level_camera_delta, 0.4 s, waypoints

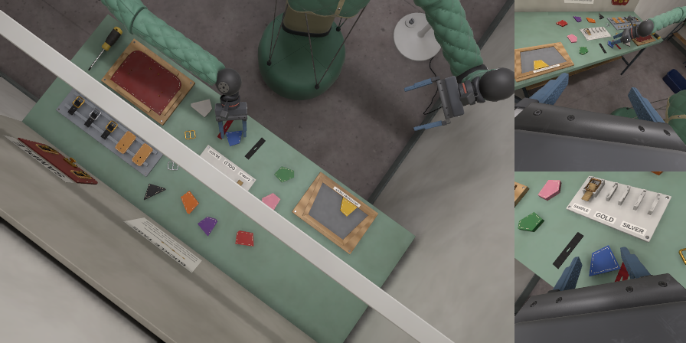R -78 1213 233, 4 71 -70, -100 0 -6, 72. L 477 964 264, -83 54 -16, -24 -7 97, 110. Base. Camera 1259, 1 100 8, 100 -1 0

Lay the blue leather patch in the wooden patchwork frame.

R501521491500500500500 L500500500 B500500500
